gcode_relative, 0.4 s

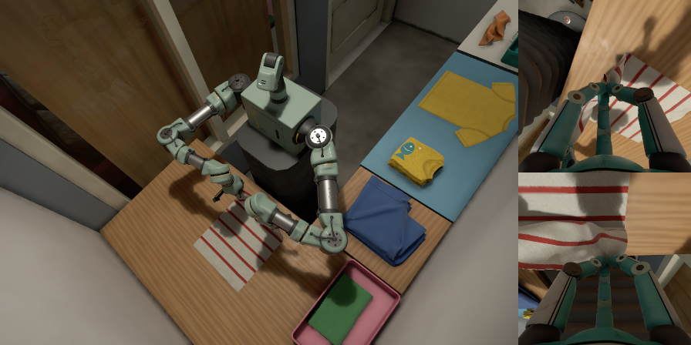R 351 7 936, -15 -1 -99, -50 -86 8, 0, tips 0 -6 147, 9 8 148, -5 3 149. L 350 209 935, -14 0 -99, 50 86 -7, 0, tips 0 11 146, 5 -1 148, -5 -5 147. Base. Camera 558 614 2204, -23 -42 -88, -68 72 -16

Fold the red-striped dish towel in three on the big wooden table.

T1 G91 G1 X-1.0 Y0.0 Z0.4 A0.0 B0.0 C0.0 S9.0
T2 G91 G1 X-1.0 Y0.1 Z0.4 A0.0 B0.0 C0.0 S7.1
